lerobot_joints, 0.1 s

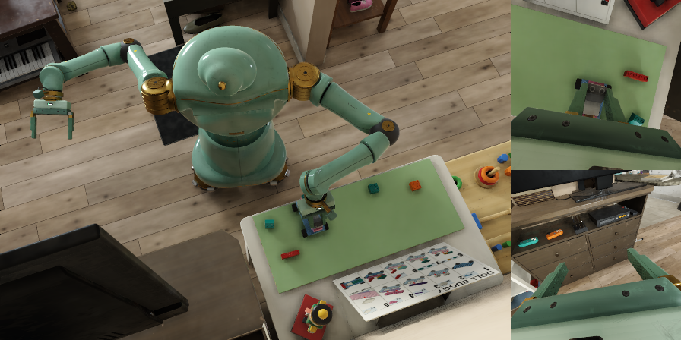R joints -47 17 93 107 -74 74 -86, 182 -641 155, 93 -12 -36, -9 -99 10, 110. L joints 110 52 -86 117 -144 108 42, 580 239 111, 38 9 -92, 22 -98 0, 31. Torso joints 143. Base. Camera 937 5 1635, -35 3 -94, 11 99 -1
{"right_j1.pos": -47.4, "right_j2.pos": 16.8, "right_j3.pos": 92.6, "right_j4.pos": 106.8, "right_j5.pos": -73.6, "right_j6.pos": 73.5, "right_j7.pos": -85.8, "right_grip.pos": 100, "left_j1.pos": 109.9, "left_j2.pos": 51.7, "left_j3.pos": -86.1, "left_j4.pos": 116.7, "left_j5.pos": -144.5, "left_j6.pos": 108.0, "left_j7.pos": 42.3, "left_grip.pos": 28, "t1.pos": 142.6, "forward.pos": 0.0, "left.pos": 0.0, "turn_left.pos": 0.0}

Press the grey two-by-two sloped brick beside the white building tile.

{"right_j1.pos": -47.4, "right_j2.pos": 16.8, "right_j3.pos": 92.6, "right_j4.pos": 106.9, "right_j5.pos": -73.6, "right_j6.pos": 73.5, "right_j7.pos": -85.7, "right_grip.pos": 100, "left_j1.pos": 109.6, "left_j2.pos": 51.8, "left_j3.pos": -86.2, "left_j4.pos": 116.8, "left_j5.pos": -144.7, "left_j6.pos": 107.8, "left_j7.pos": 42.5, "left_grip.pos": 0, "t1.pos": 142.5, "forward.pos": 0.0, "left.pos": 0.0, "turn_left.pos": 0.0}
